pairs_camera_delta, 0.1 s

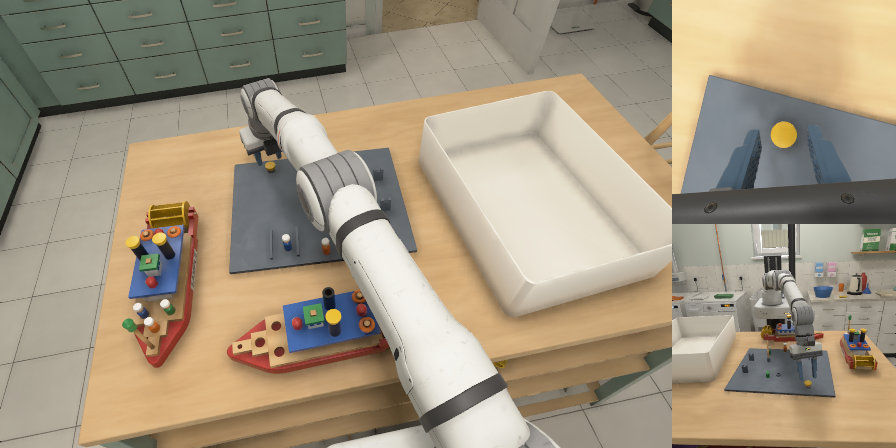R -171 -171 1067, -8 38 92, 89 -38 24, 41. Base. Camera 796, -5 -61 -79

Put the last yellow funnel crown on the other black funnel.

position x=+0 y=+7 z=+10 | base forward=+0 left=+0 turn_left=+0.0
